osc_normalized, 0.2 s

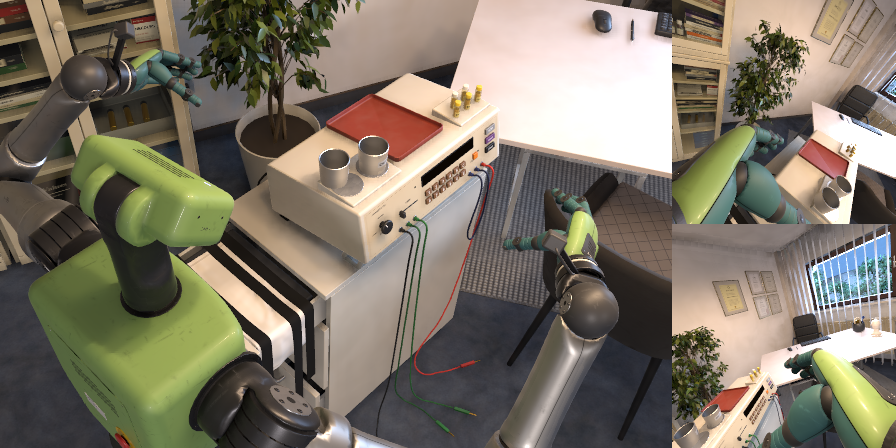R 573 -275 1275, 23 83 -51, 95 -8 29, 96, tips 15 -12 123, 21 106 124, 4 106 125, -13 107 122, -28 104 102. L 419 372 1278, 64 -53 -55, -61 -79 6, 96, tips 15 12 123, 21 -106 124, 4 -106 125, -13 -107 122, -28 -104 102. Camera -220 -577 2125, 50 45 -74, 69 -73 2

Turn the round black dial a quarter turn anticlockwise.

[0.000, 0.000, 0.000, 0.000, 0.000, 0.000, -1.00, 0.000, 0.000, 0.000, 0.000, 0.000, 0.000, 0.000, 0.000, 0.000, 0.000, 0.000, 0.000, 0.000, 0.000, 0.000, 0.000, 0.000, 0.000, 0.000, 0.000, 0.000, -1.00, 0.000, 0.000, 0.000, 0.000, 0.000, 0.000, 0.000, 0.000, 0.000, 0.000, 0.000, 0.000, 0.000, 0.000, 0.000]
